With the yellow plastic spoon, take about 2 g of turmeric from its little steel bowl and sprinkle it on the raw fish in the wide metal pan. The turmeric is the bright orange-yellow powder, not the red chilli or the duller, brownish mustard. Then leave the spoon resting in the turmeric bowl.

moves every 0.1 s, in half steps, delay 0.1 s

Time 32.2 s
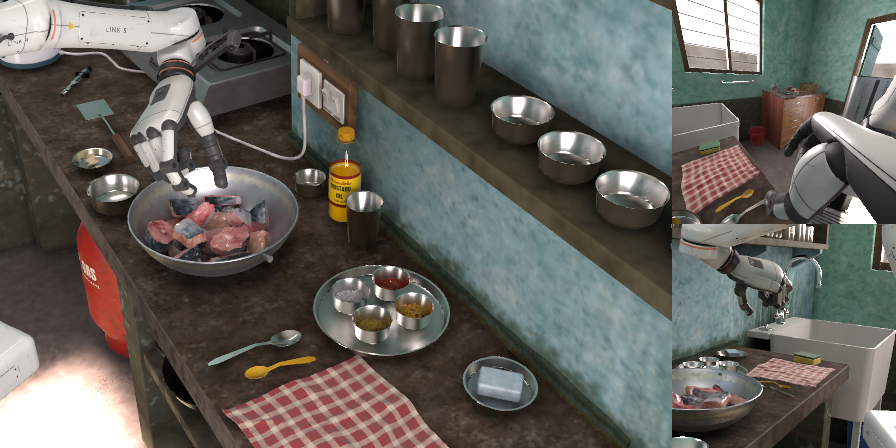C536 R453703558538583459462474411039t522522674i522603663m509562606r486557594l470555585e369634543

R508500489510462549500t500504490i502490497
R506502489511460547500t501505490i501494499
R504504491511458547500t501509494i500496500
R504504491513456546500t502511495i500498500
R504504491513456544500t501505500i500499500
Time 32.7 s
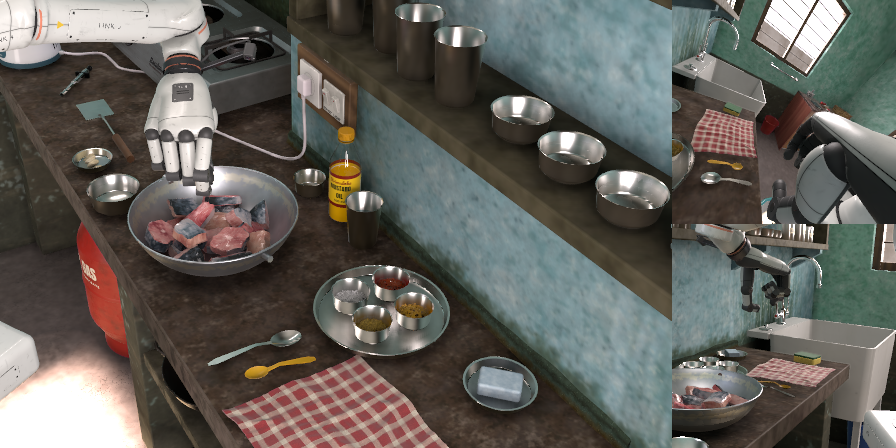C536 R453705556505597477511476403021t523535655i524593657m509562606r486557594l470555585e366631535

R504506491514454542500t500502499i501492497m500500498r500500498l501501498
R506508493514452542500t500500499i500499500m500500499r500499500l501500500
R506508493514452540500t500501498i500498499r500499500
R508510491517452538500t501509498i501494498m500500498r500501498l500500498
R510514490519452537500t501502501i500502501m500500501r500501500l500501500
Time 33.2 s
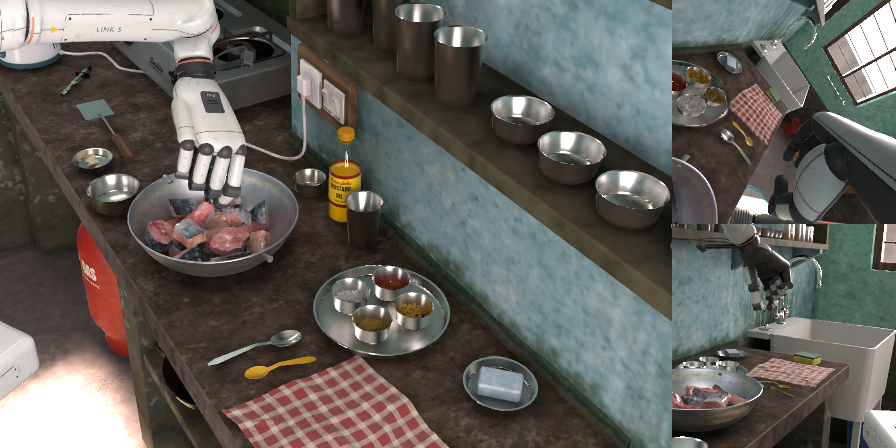C536 R453707554473595484557503418015t524540654i525590656m509562604r486556593l470555585e365629530

R515516489519450535500t500501501i499503501l500500501
R519518488520450533500
R521522486522450531500
R524526482524450532500
R527526479523450527500
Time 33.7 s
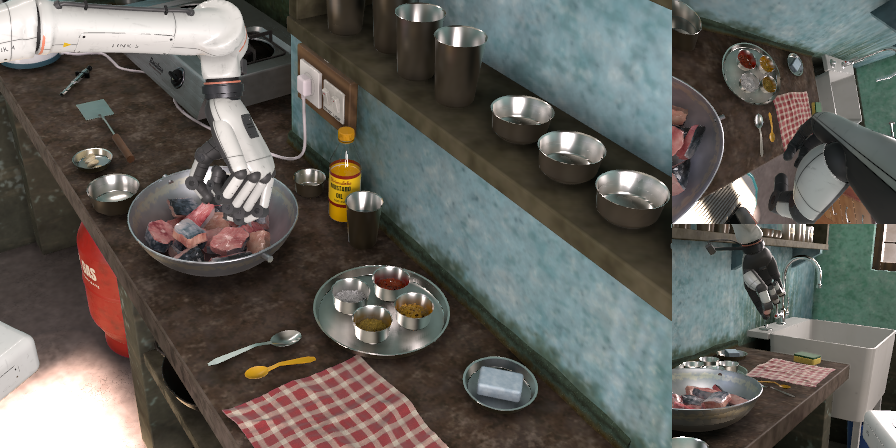C536 R457712551449584482581540456013t524542654i524591656m509562605r486557593l470555585e369630527

R530530475525450526500
R532534474525450526500
R533538470525448526500
R532538466528448522500
R530540463529448520500
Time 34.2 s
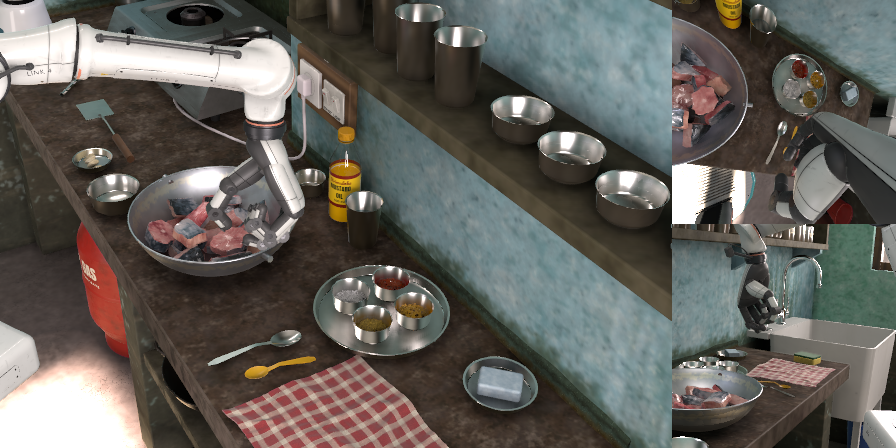C536 R465721544439574471575566509013t524542654i524591656m509562605r486557593l470555585e381634526

R528540463529446520500
R526542462529446518500
R524542462531446517500
R522544464532446515500
R521544466534446513500
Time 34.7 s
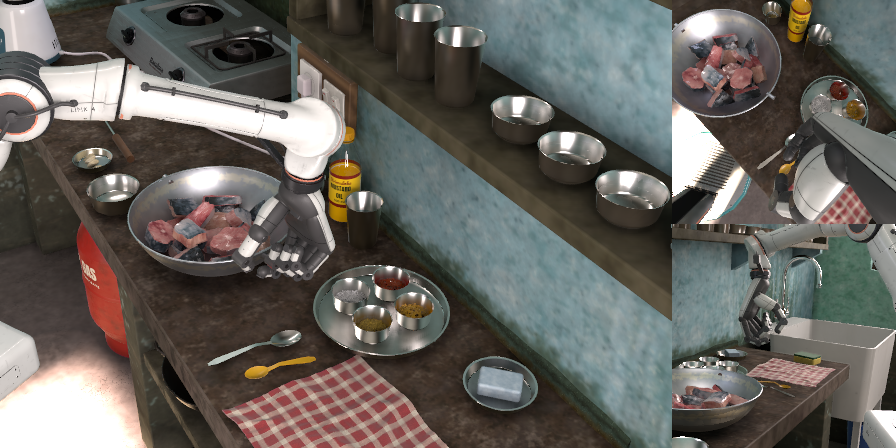C536 R474733533444572460544567560013t524542654i524591656m509562605r486557593l470555585e397643522

R521542468535448509500
R518542471537448508500
R515542475538448506500
R517544477540448502500
R518542481541452500500
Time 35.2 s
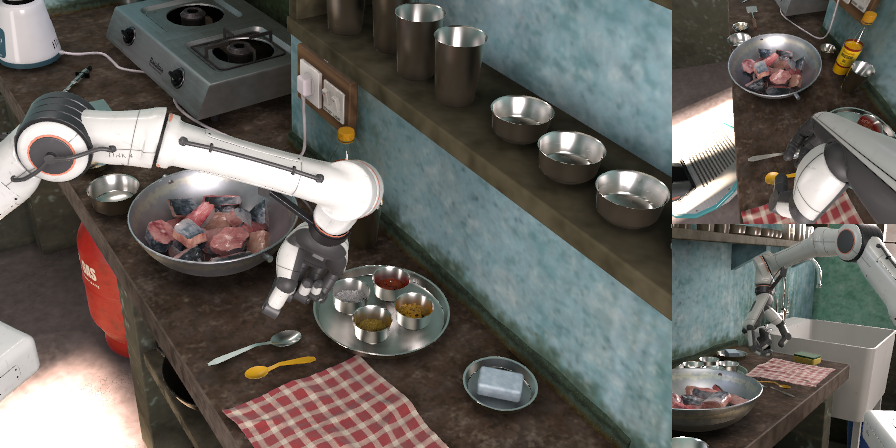C536 R480745525458582461500542591013t524542654i524591656m509562605r486557593l470555585e410656517

R517542485541454498500
R515538489538460495500
R510532490534468495500
R507524493527474495500
R507518497519482496500
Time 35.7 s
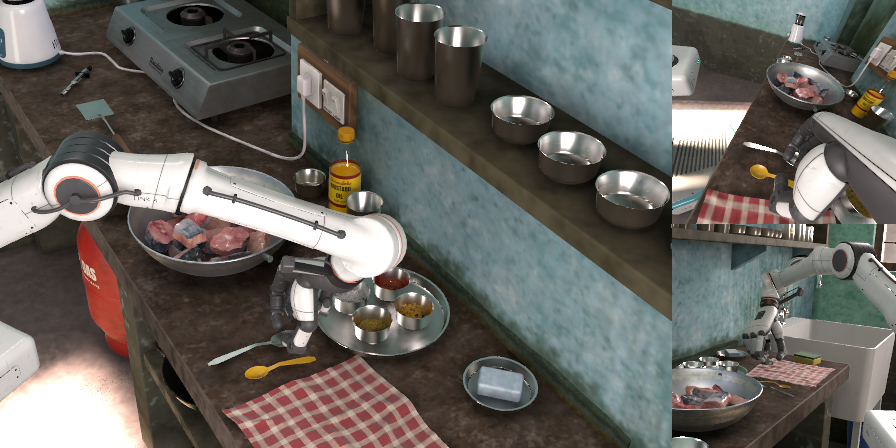C536 R485756523473594481464509593013t524542654i524591656m509562605r486557593l470555585e419668511

R504510499513490497500
R500504498506494499500
hold
hold
R498498502
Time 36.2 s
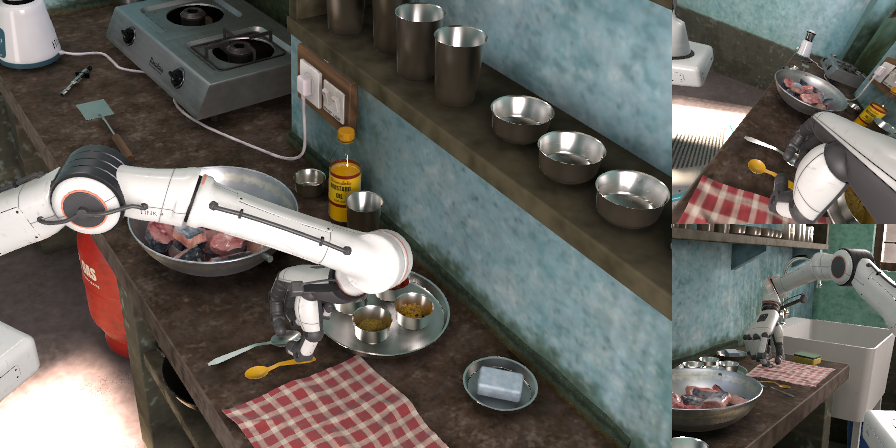C536 R487759523475596487457501590013t524542654i524591656m509562605r486557593l470555585e421672510

hold
hold
R496496501
hold
hold
hold
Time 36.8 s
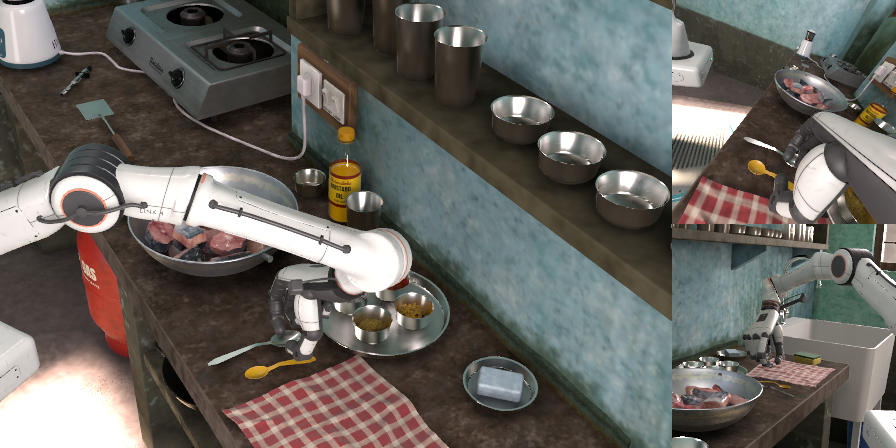C536 R486759523475596487457502590013t524542654i524591656m509562605r486557593l470555585e421672510

R494510499
R492524498500502500500
R490536498
R492538500
R494536501500500498500
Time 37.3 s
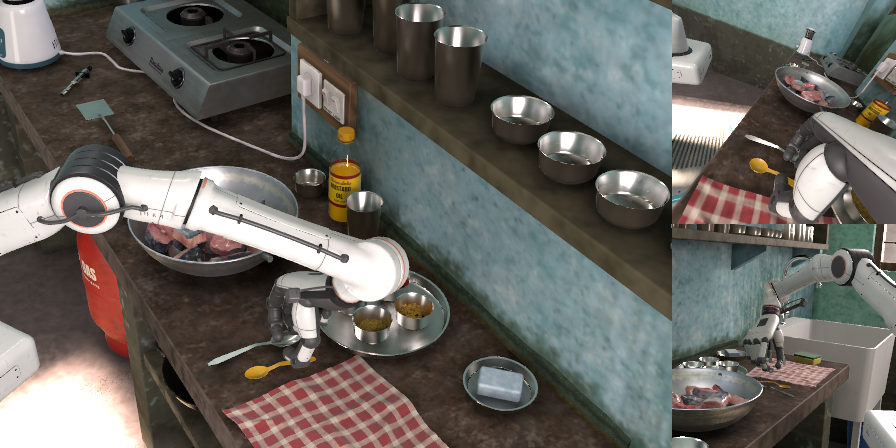C536 R485764523475596487458502591013t524542654i524591656m509562605r486557593l470555585e421673510

R498530500
R498524500
R498520500
R498512500
R498508500
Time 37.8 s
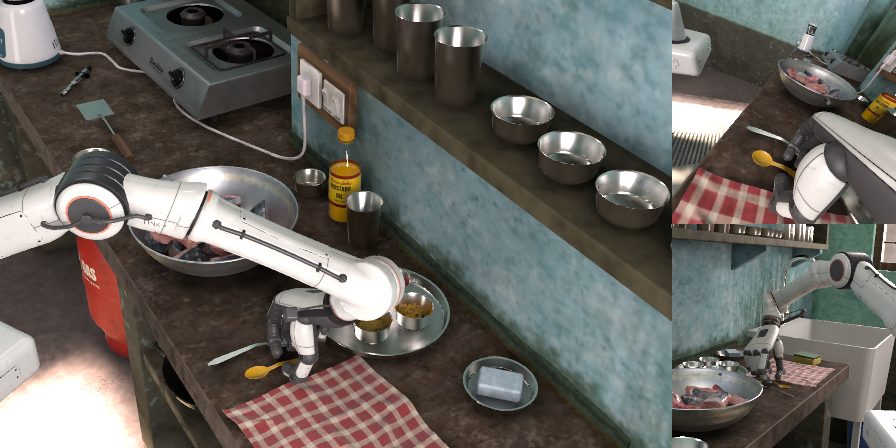C536 R485772523475596487458502591013t524542654i524591656m509562605r486557593l470555585e423675509

hold
hold
hold
R498502500
R498506500
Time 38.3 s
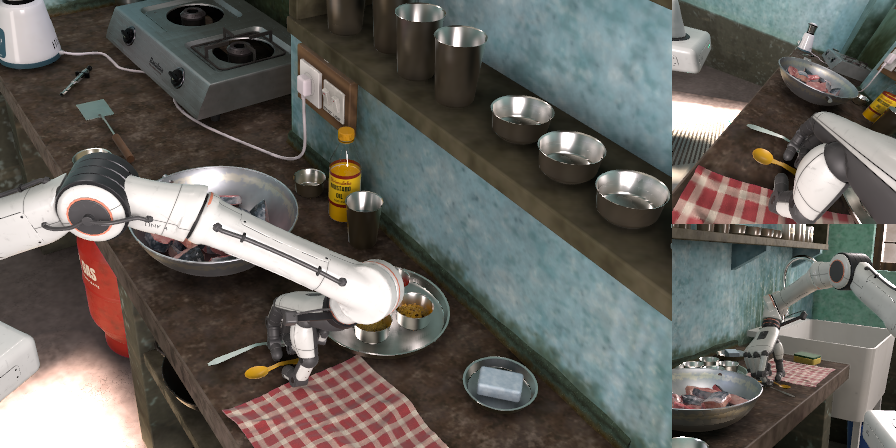C536 R485773523476596487458502591013t524542654i524591656m509562605r486557593l470555585e423675509

hold
hold
hold
R498502502
R497506504
R497504504
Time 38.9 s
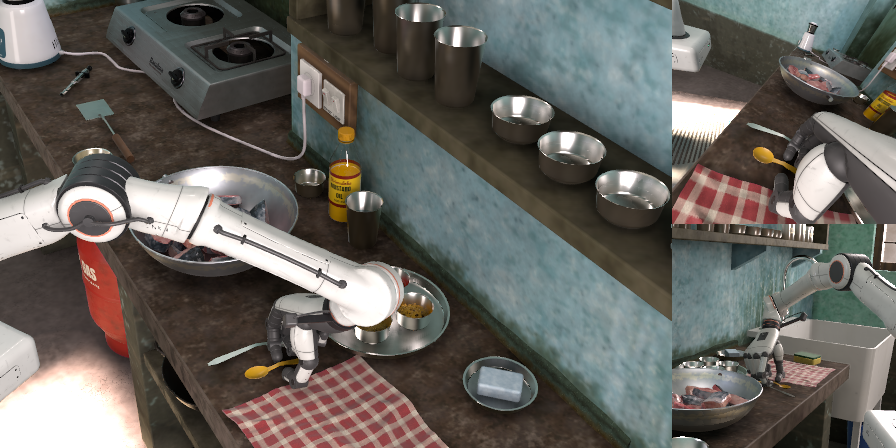C536 R485775523476596487458502591013t524542654i524591656m509562605r486557593l470555585e423676509

hold
hold
R497500504i500501501
R497498505t500500501
R496498507
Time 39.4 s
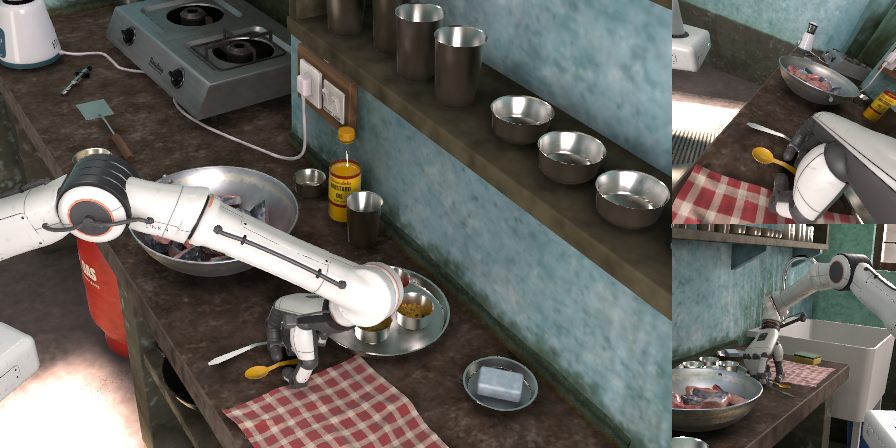C536 R485775524476596487458502591013t524542654i525591656m509562605r486557593l470555585e423676509

R497500505i499501501
hold
hold
Rt500505500i501495500
hold
Ri501495500
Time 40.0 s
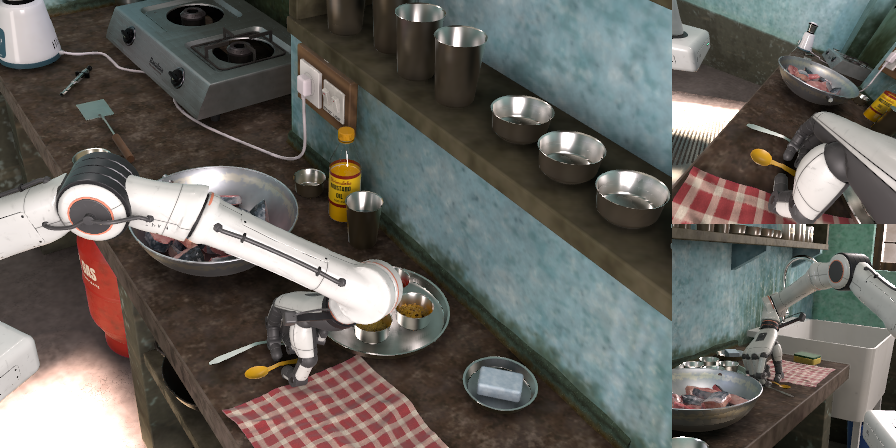C536 R485775524476596487458502591012t524543655i525591657m509562605r486557593l470555585e423676510

Rt500503500i500495500
Ri500495500
Rt500502500i500495500
Rt500503500i501495500
Rt500504500i501495500
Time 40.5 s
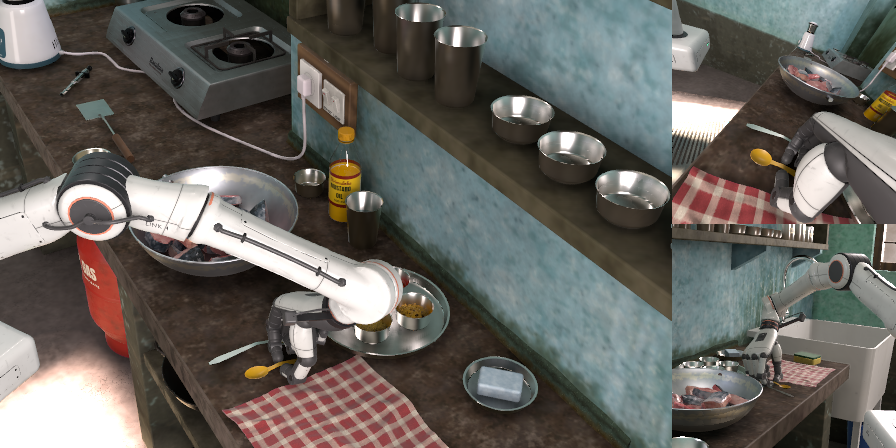C536 R485775524476596487458502591003t525548655i526583657m509562605r486557593l470555585e423676510

Ri501495500
Rt499504500i500495500
R498500502t500499500i499500500
Rt500501499i500498498m500500499r500500499l500500499
Rt501504498i501496497m500500496r500500496l501500496
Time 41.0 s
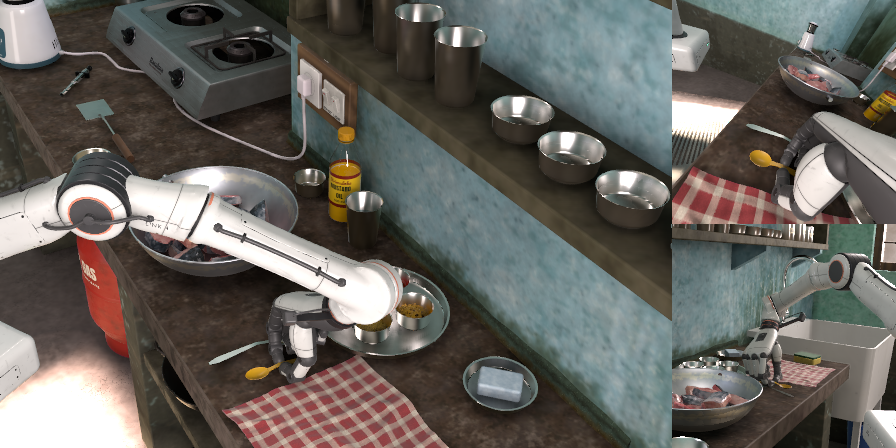C536 R485775524476596487458502591000t525551655i526577657m509562605r486557593l470555585e423676510

Rt500507497i501493496m500500495
Ri501494497m500500495r500500496l502501496
Ri501495498m500500495r500500496l501501496
Rt500503499i500497499m500500496r500500496
Rt500502500i500498500m500500496r500501496l500500497
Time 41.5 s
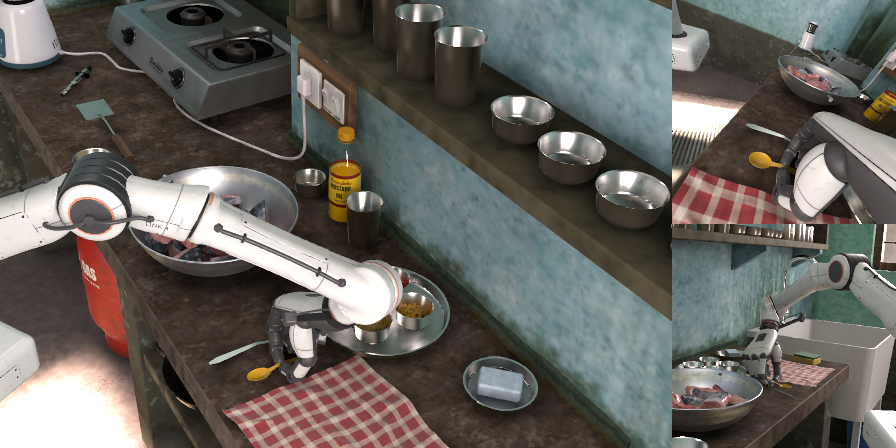C536 R485775525476596487458502591000t524552653i527576656m509562599r486557588l471556580e423676510

Rm500500496r500501496l500501497
R498496500m500501496
R498492500t501503499i501497498r499502498l500501498
R498484500l500501499
R498478500i501496498
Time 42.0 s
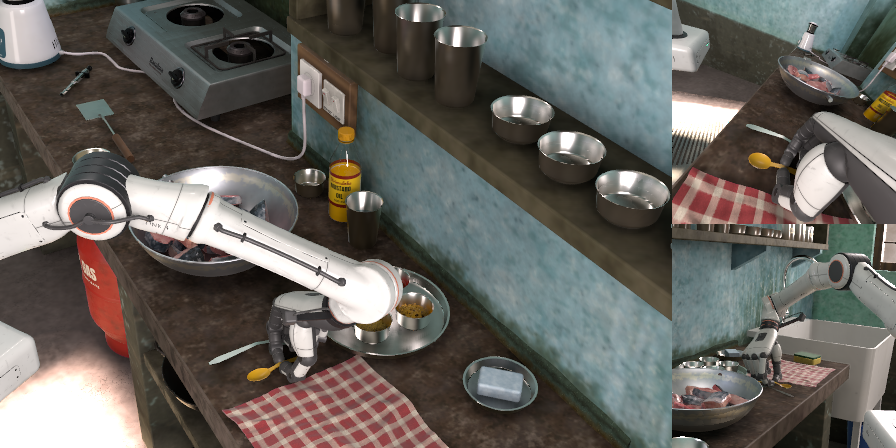C536 R485774525476596487458502591000t524552654i526577657m509563593r486558583l470557575e423675510

R498470500
R498462500i500497499
R498458500
R498460500
R498470500
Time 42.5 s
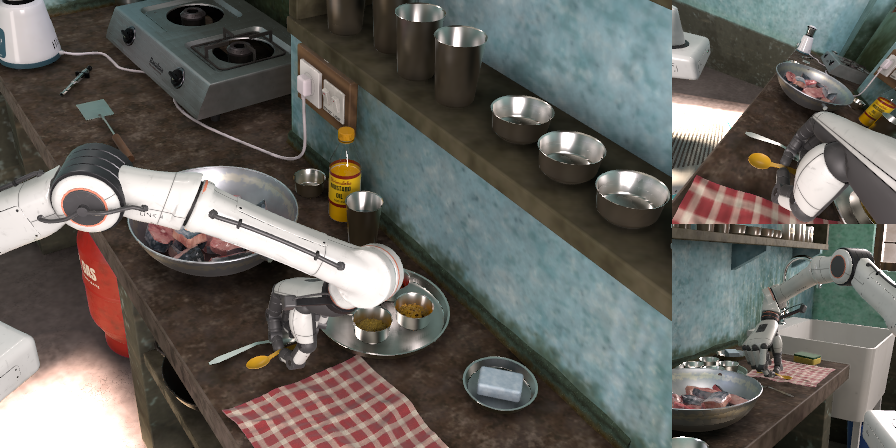C536 R485766524476596487458502591000t525552654i526576657m509563592r486559582l469558575e421672510

hold
hold
hold
hold
R500494502500502500500
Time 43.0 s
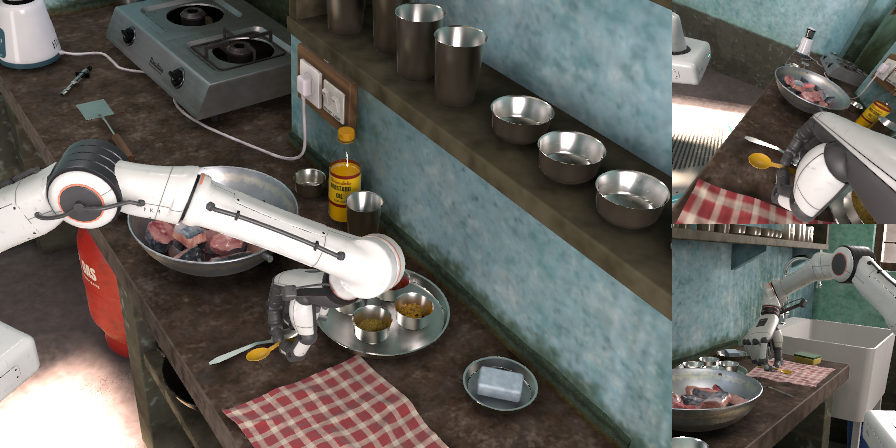C536 R485762524476596487458502591000t525552654i526576657m509563592r486559582l469558575e420671510

R502490502499506496500
R507484504496514491500
R514478503495520487500t501504499i501496498
R520472504493528482500t501505499m500500499r500501499l500500499
R527468508490534478500t501505498i501495497m500501498r500501498l500501498
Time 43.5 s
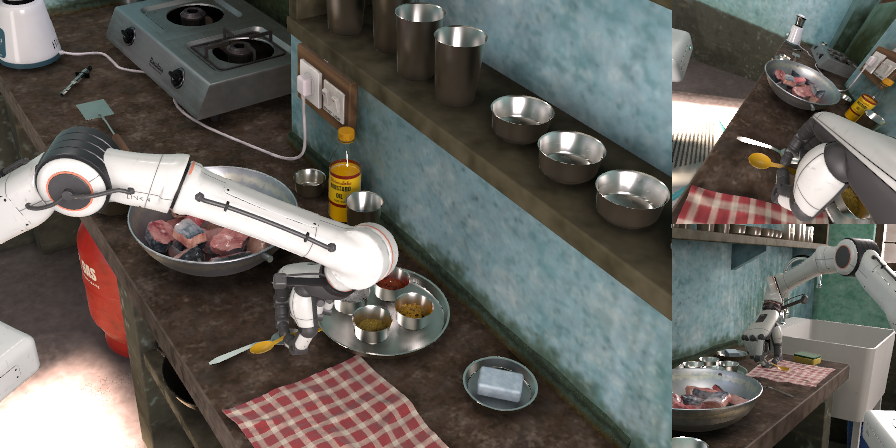C536 R488759525481597486470508595000t525552654i526576657m509563592r486559582l469558575e417666510

R536466512489540473500t501506498i501494497
R544464515490544469500t501507497i501493497m500501498r500501498
R550464516488544467500
R556464518488546467500i501493496
R557468520488544467500
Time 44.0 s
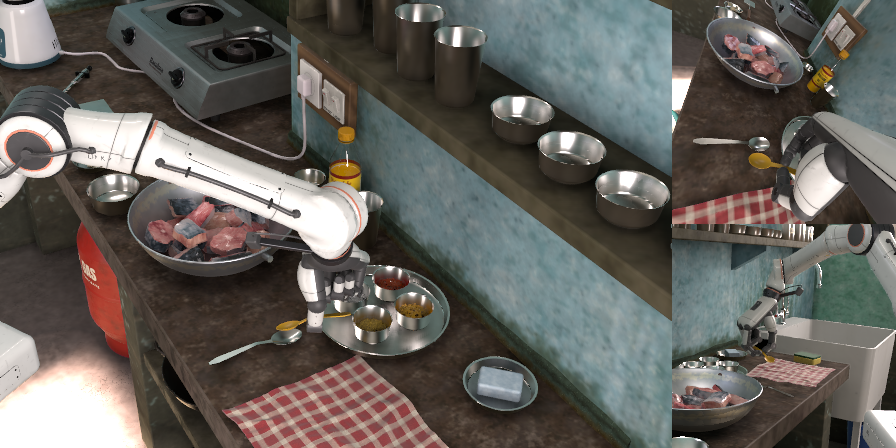C536 R501751528498598479512521597000t525553654i526576657m509564589r486561580l469559573e406651512

R559470520486544469500l501500499
R561470521486544469500
R559474520488542469500
R558478518488540469500
R552482517488536471500
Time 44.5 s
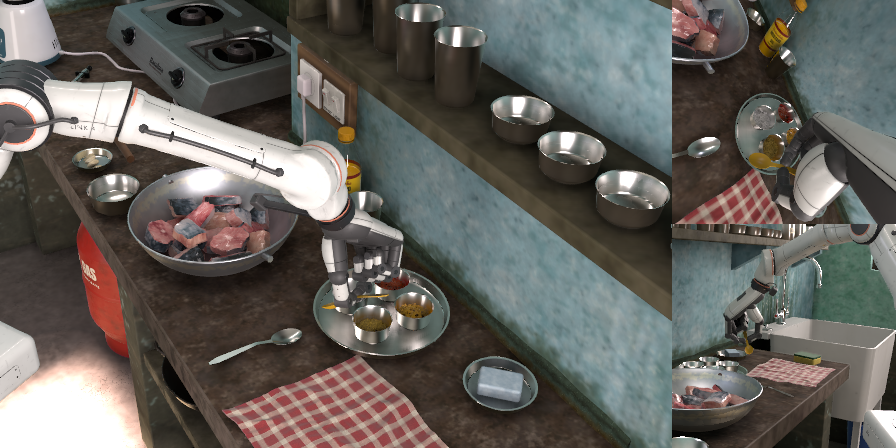C536 R518744533511593466556523580000t525553654i526576656m509564589r486561580l469559572e398644518

R545486518489532473500
R541488517491530476500
R536490514490528478500
R534492511490526478500
R532496513490528480500
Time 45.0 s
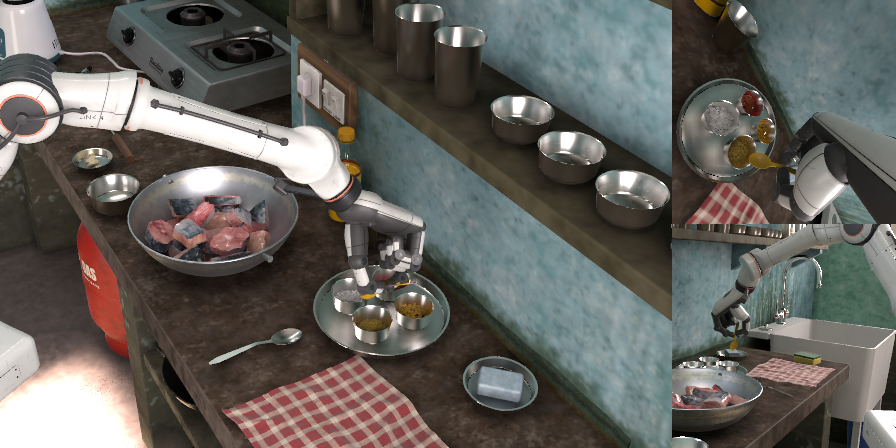C536 R531741536517587454581514557000t525553654i526576656m509564589r486561580l469559572e399645524

R532498513490528480500
R534500513488532477500
R532502511487534475500
R530504512487532475500
R526506512488530477500
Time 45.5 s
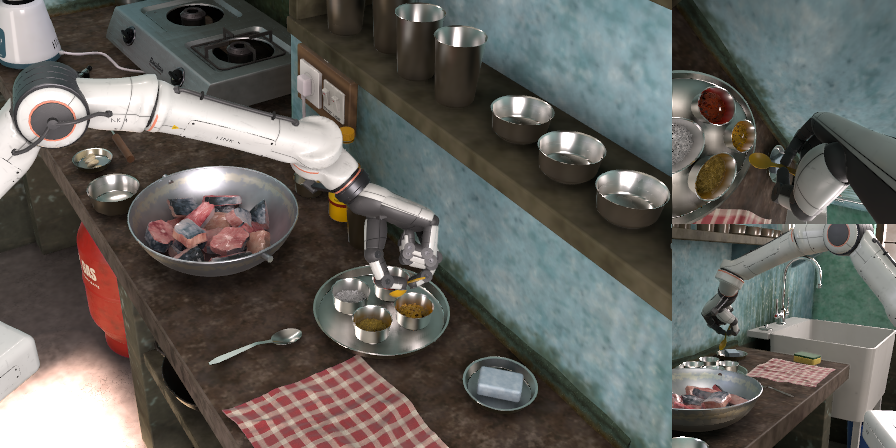C536 R540741538517580442595501530000t525553654i526576656m509564589r486561580l469559572e404652532

R519508508490526480500
R511508504491520484500
R508506502492512490500
R504504503495506495500
hold
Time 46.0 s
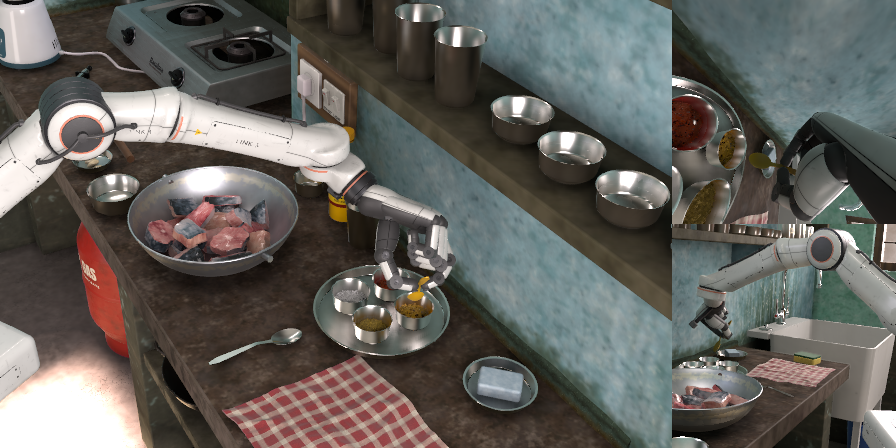C536 R544743540515573434599490511000t525553654i526576656m509564589r486561580l469559572e410662540

R498498498498502498500t501505498i501495498r499501499
R498496498t500503499i500497499r499500500l500500501
Rm500499501r500500501
Rm500499502r500499502l501499502
Ri501497498
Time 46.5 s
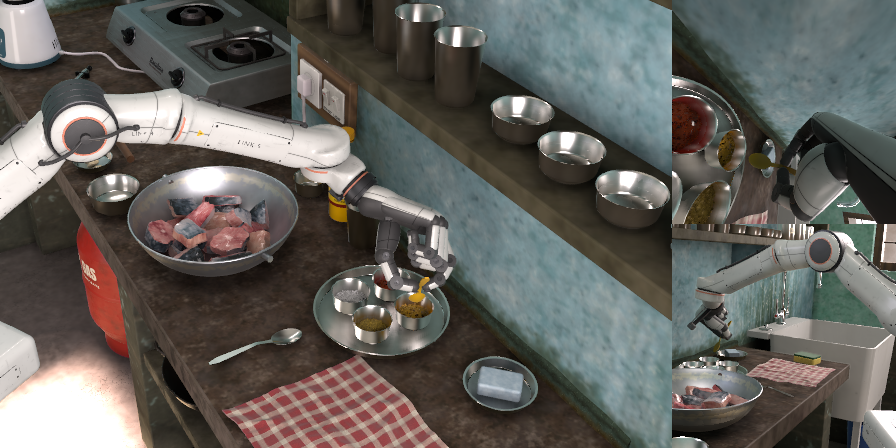C536 R544744540515573433599489510000t524552655i526576657m509564590r486561580l468559573e411663540

hold
R496496497
hold
hold
hold
R500504502
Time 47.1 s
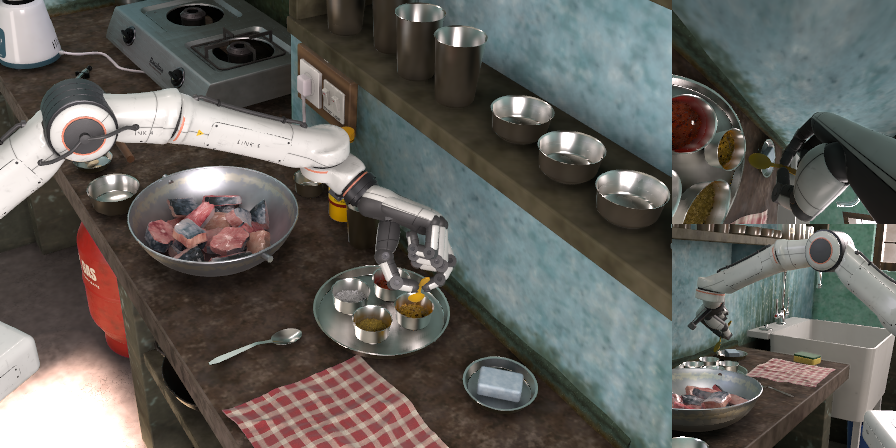C536 R544743539515573433599489510000t524552655i527577657m509563591r486560582l469558574e410662540

R501512504500502498500
R500522508498502498500
R498530508494502499500
R497530505
R497526504
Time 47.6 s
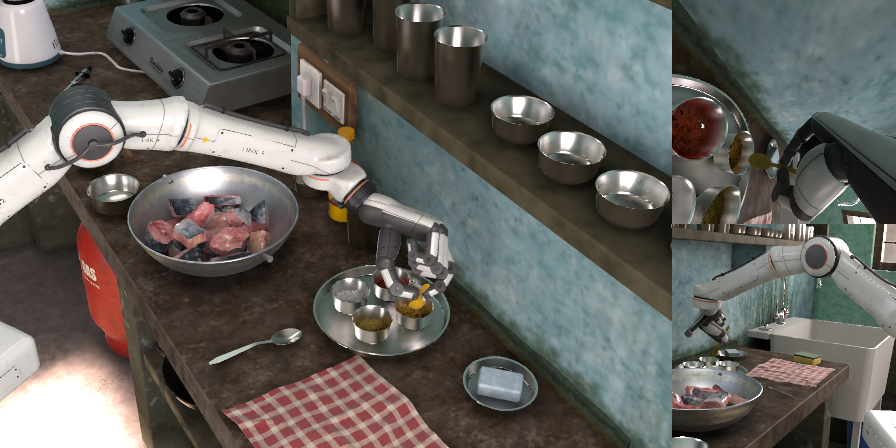C536 R545749541515571431599488509000t524552655i527577657m509563591r486560582l469558574e412666542

R498518500
R498520500504500499500
R498520500510500500500
R496516499512498502500
R496512501510498502500t501504498i500496498m500500501l501500501
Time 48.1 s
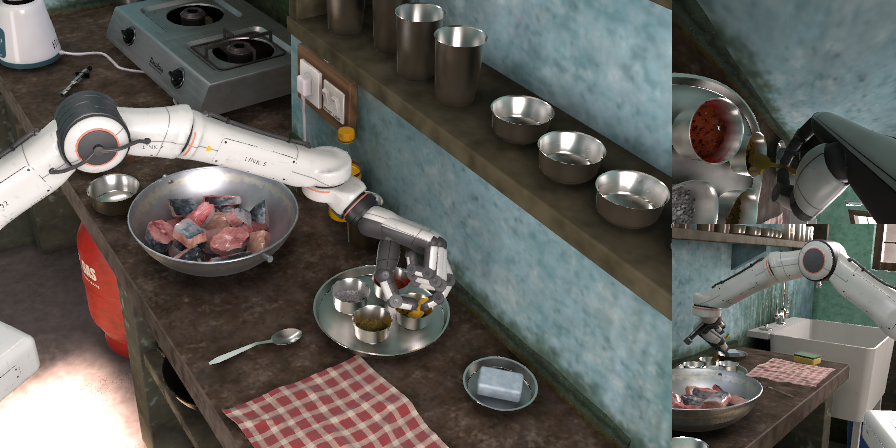C536 R545756541514574434599488508000t524552655i527577657m509563591r486560582l469558574e414669542

R497510504508500500500t501503498r500500501
R499508506506500499500
R497506505506500501500t501503499
R496502507508500502500i501497498
R496500507508500500500
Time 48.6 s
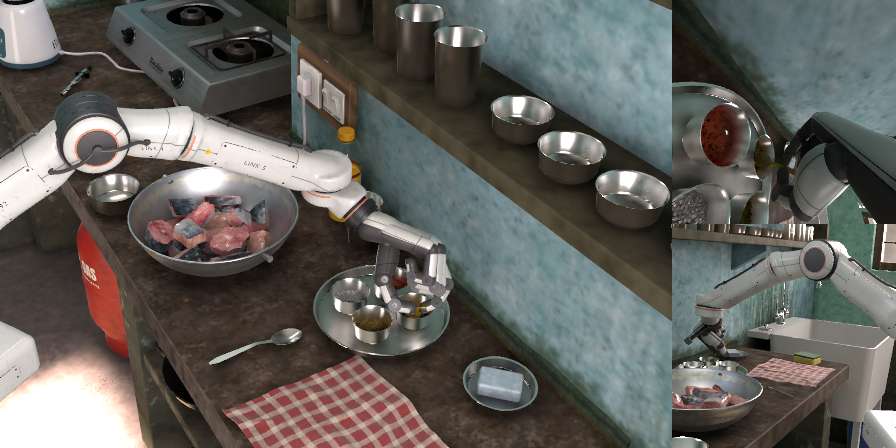C536 R545759543514578440599489508000t525552654i526576657m509563592r486560583l469558575e414668542

R496500507508500500500
R497500505506500499500
R497498504506500499500
R497498504508500502500
R498496502510500502500
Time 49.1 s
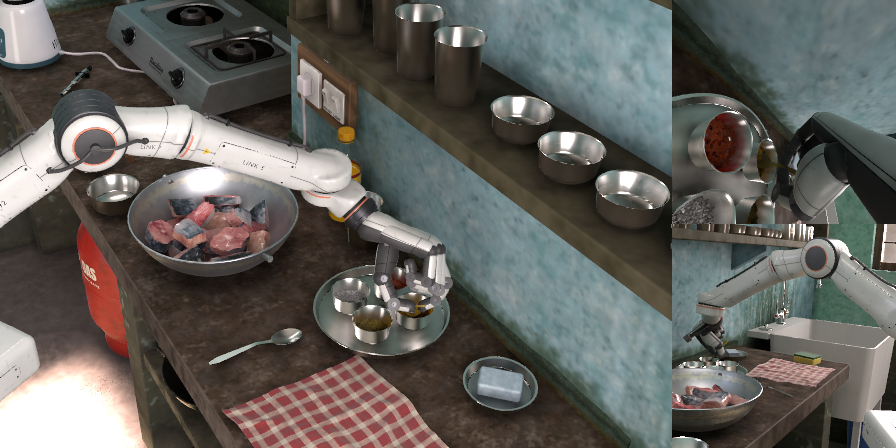C536 R544760545514582445599488507000t525552654i527576657m509563592r486560583l469558575e414667541

R498494502512500500500
R498494498516500501500
R498496491522500502500
R499498485528500504500
R499496485530500502500t501505498i500496498m500500499r500500498l500500499
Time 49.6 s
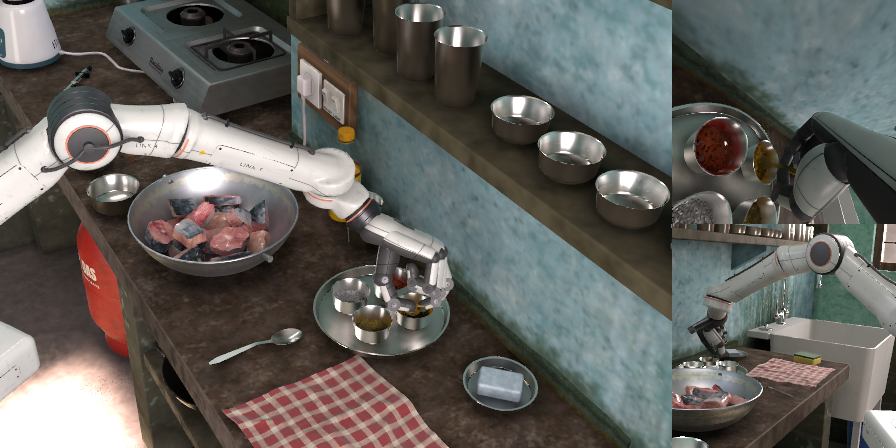C536 R544760545512590458599489505000t525552654i527576657m509563592r486560583l469558575e413664537

R499498485532500503500i501495498r500501498l500501498
R499496485534500505500t501506497i501494497m500501498r500501497
R499494485534500505500t501507497m500501498
R498496487534500503500i501493496
R498496487534500503500
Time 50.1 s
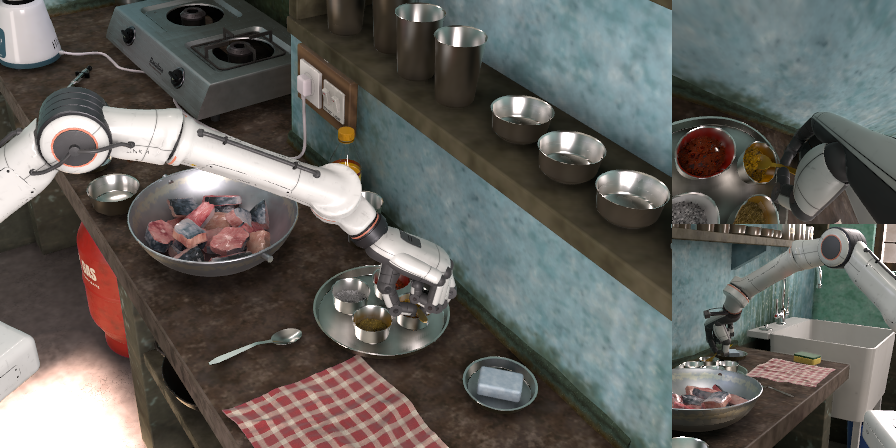C536 R545761544508599486600492503000t525553654i527576657m509564590r486561580l469559573e412660529

R498496487534500503500
R498494489532500503500
R500494492528500502500
R499494494524500503500
R497494495520500502500
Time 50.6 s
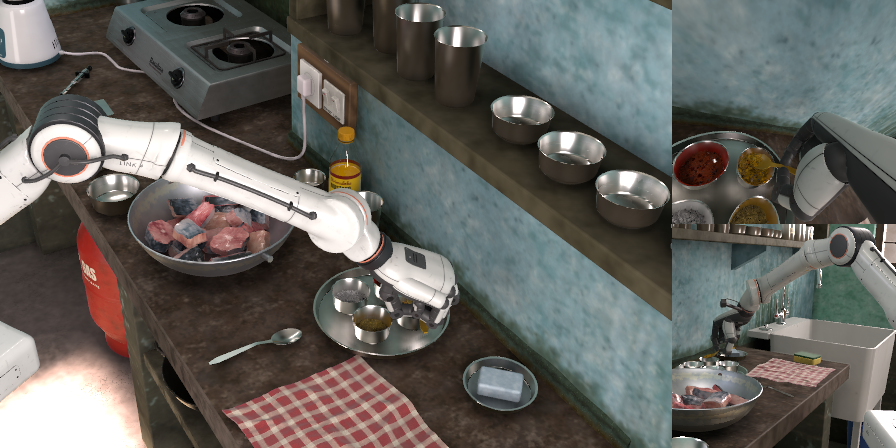C536 R545760542506599514600494500000t525553654i526576656m509564589r486561580l469559573e412659521

R496494497512500500500t501506498i501494497l500500499
R498496500t501505498i501495498m500500499
Rt500503499i500497499
Rm500499501r500500501l501500501
Rm500499503l501500502
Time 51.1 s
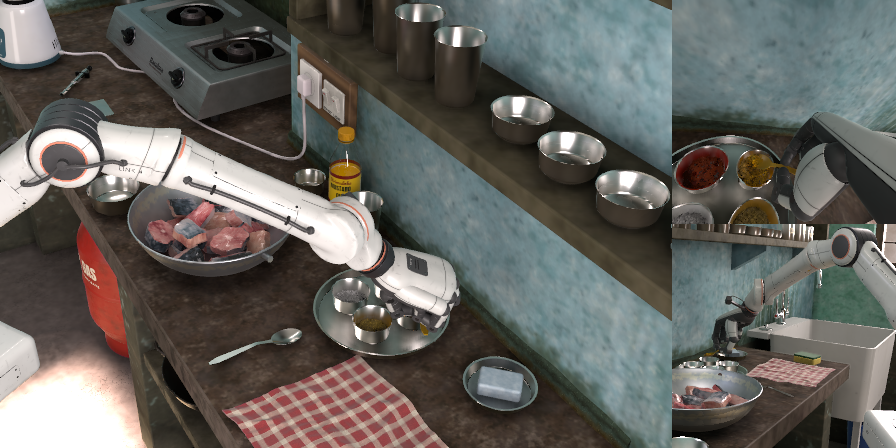C536 R545759542506598521600494500000t525553654i526577657m509564589r486561580l468559572e413659518

Rt501503499r500499502
hold
hold
hold
Rm500500501l501499501
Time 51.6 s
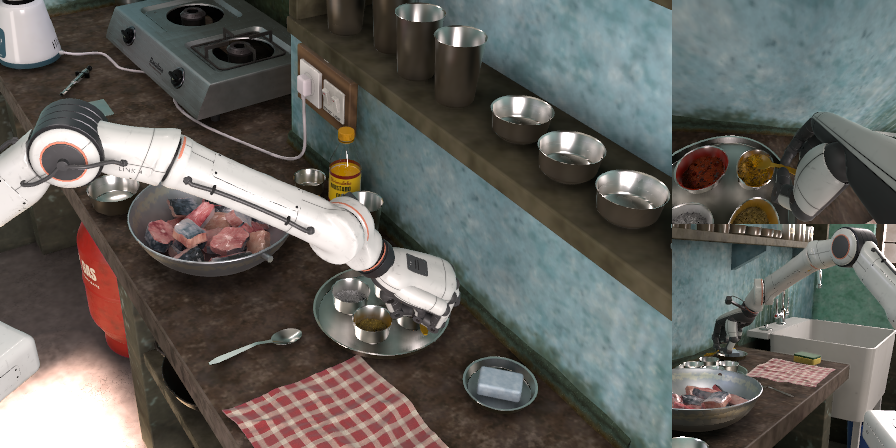C536 R545759542506598521600494499000t525552654i526577657m509563591r486560582l469559574e413659518

hold
hold
R496494499496500499500
R496492497490500500500
R498486498480498498500
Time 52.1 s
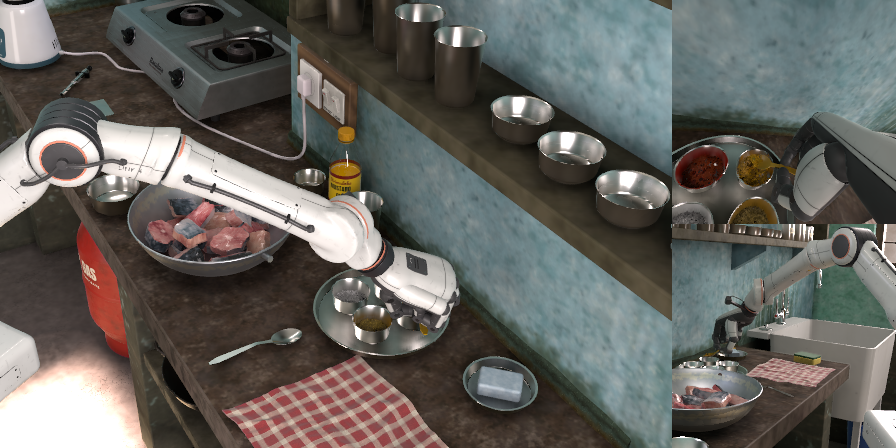C536 R545759542506598519600494500000t525552654i526577657m509563592r486560582l469558574e413659518

R498482498472500496500i501496498
R498478498468500496500t500504498i501495497m500500499l500501499
R498478498466500495500t500505498m500501498r499501498
R498478500466500495500t501506498i501494497
R498478502464500497500t501507497i501493496m500501498l500501499
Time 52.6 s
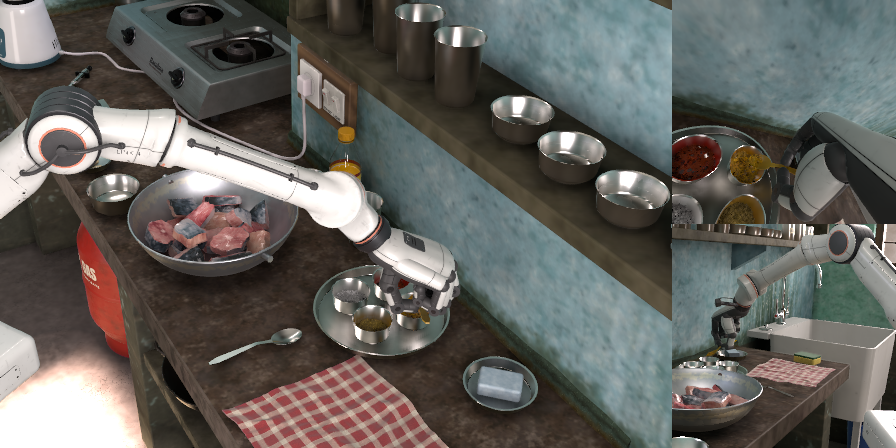C536 R545755540509599493600491502000t524553654i526576657m509563591r486560581l469559574e411657523

R500480502464500497500r500501499
R500482502464500495500r500501499
R497482504464500495500
R497482505466500495500r500500499
R497484505466500495500
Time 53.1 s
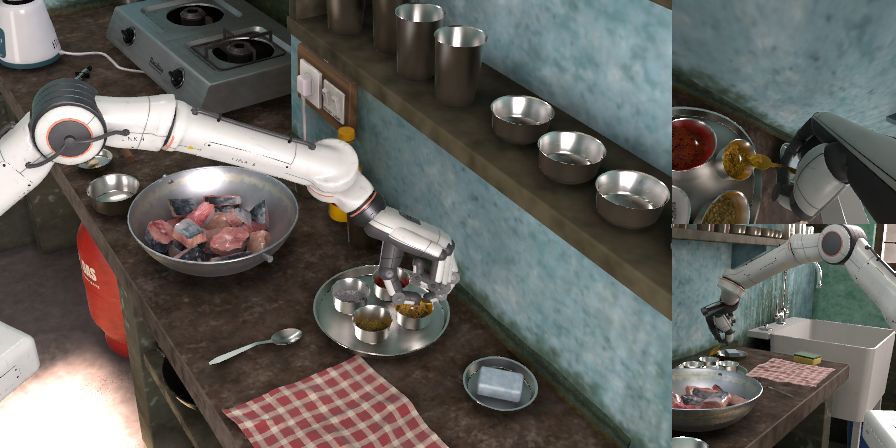C536 R545750539512592463599489505000t525553654i526576656m509564589r485561580l468560573e410658531

R496486507464500497500
R496488507466500497500
R496490507468500496500
R497490505476500497500
R497494504484500499500
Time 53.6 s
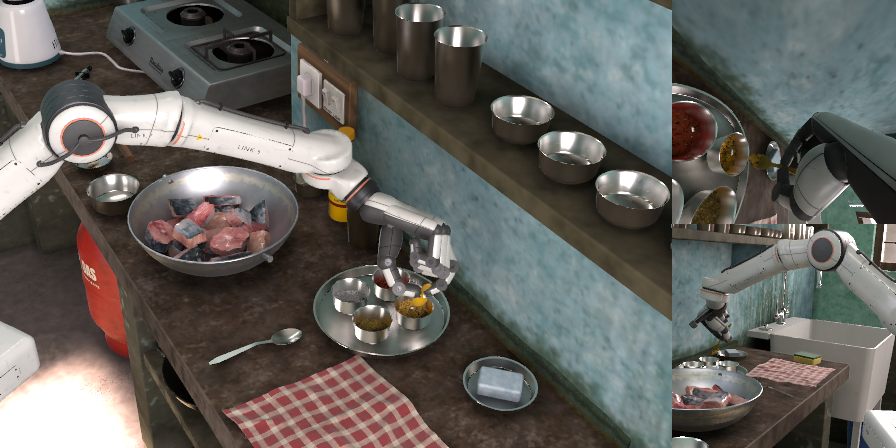C536 R545746540516577438599487509000t525553654i526576656m509564589r486561580l468560573e411662539

Rt501506498i501494497
Rt501503499i501496498
Ri501497498m500500501r500500501
Rm500499502r500499501l501499501
Rr500499502l501499502
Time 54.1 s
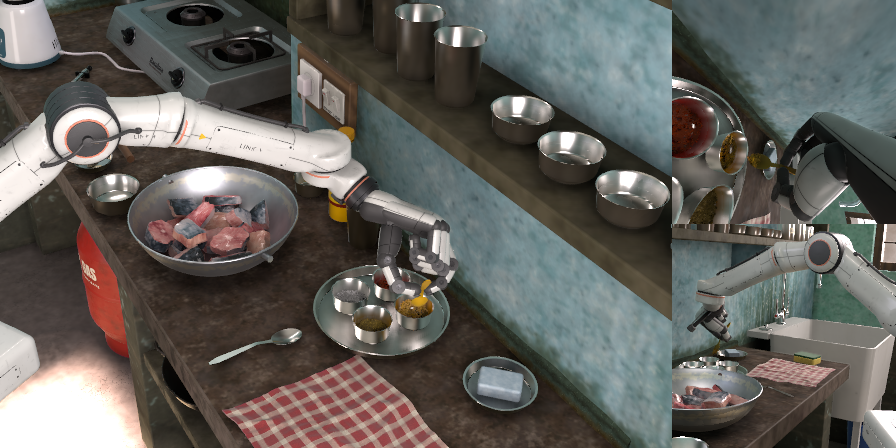C536 R545746540516573434599487510000t525552654i527576657m509564590r486561580l468560573e411664540

Rm500499502
hold
hold
R496498499
R496500499
